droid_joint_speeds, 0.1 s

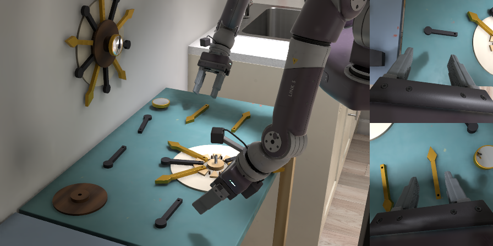R joints 46 36 74 49 56 49 27, 386 -321 888, 33 56 -76, 86 -51 0, 52. L joints 41 16 83 66 -90 -38 -156, 410 313 927, 56 -33 -76, -50 -87 1, 70. Torso joints 833. Base. Camera 482 1223 1550, -2 -89 -45, -100 2 1

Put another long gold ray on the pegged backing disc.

[-0.07, 0.25, -0.06, -0.16, 0.07, -0.04, -0.01, 0.45, 0.00, 0.00, 0.00, 0.00, 0.00, 0.00, 0.00, 0.26, -0.001, 0.000, 0.000, 0.00]
